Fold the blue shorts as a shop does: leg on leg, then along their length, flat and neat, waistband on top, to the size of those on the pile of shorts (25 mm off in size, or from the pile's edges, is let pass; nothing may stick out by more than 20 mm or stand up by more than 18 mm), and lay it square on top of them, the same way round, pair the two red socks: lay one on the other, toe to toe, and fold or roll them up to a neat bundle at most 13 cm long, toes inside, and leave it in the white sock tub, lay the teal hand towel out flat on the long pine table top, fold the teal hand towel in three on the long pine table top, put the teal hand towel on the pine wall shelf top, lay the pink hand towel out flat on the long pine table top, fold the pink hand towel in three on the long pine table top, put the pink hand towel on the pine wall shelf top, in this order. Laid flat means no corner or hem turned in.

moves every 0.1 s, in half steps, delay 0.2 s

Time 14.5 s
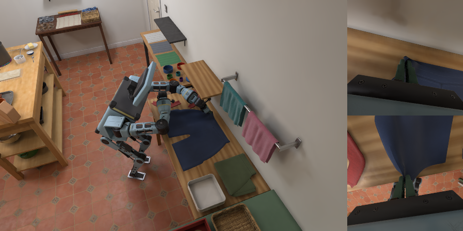C547 R463864594500600500533500405005e464820518 L570884612556581519532500405005e485838657

R515468463e494472463 L502490492501500498500
R516470461e492458460 L502490492
R518472457e489464460 L501492494501500498500
R519474456 L502492492
R517476455 L502492492501500498500
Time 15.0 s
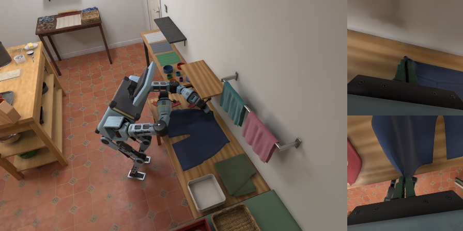C547 R467857584500600500532500405005e462812508 L571882610557580520532500405005e486837655

R516480461 L504492493
R510488472 L501496494
R506494485
hold
hold
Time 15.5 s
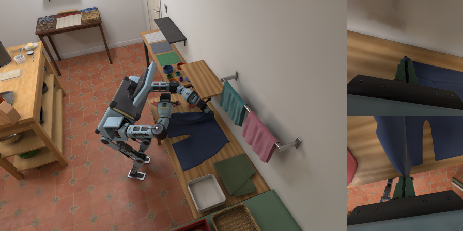C547 R471852575499600500533500405005e460811500 L571880608558579520532501405005e486837654

hold
hold
hold
hold
L499500502
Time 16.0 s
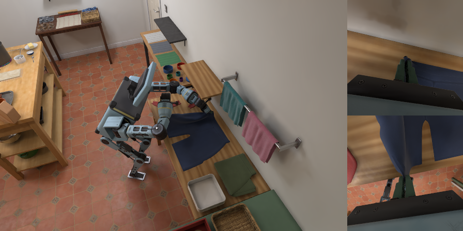C547 R471852575499600500532500405005e460811500 L571880608558579520532501405005e486837654

hold
hold
hold
hold
hold
